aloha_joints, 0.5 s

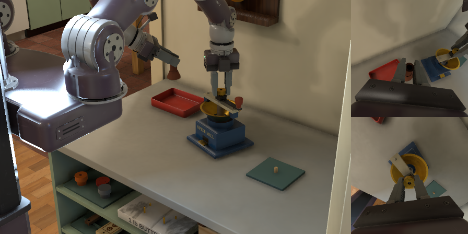R joints -5 61 16 57 0 46 137, 584 -146 178, 1 0 -100, 74 -68 1, 28. L joints 1 52 33 70 119 42 25, 632 72 206, 61 -57 -54, -68 -73 0, 22. Torso joints 822. Base. Camera -704 -1054 896, 68 57 -46, 64 -77 -2
[0.026, 0.914, 0.575, 1.222, 2.070, 0.734, 0.444, 0.23, -0.083, 1.057, 0.282, 0.996, -0.004, 0.796, 2.399, 0.30, 0.822, 0.000, 0.000, 0.000]

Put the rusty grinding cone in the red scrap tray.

[0.032, 1.087, 0.534, 1.045, 2.198, 0.659, 0.445, 0.01, -0.078, 0.980, 0.290, 1.051, -0.004, 0.814, 2.406, 0.58, 0.822, 0.000, 0.000, 0.000]
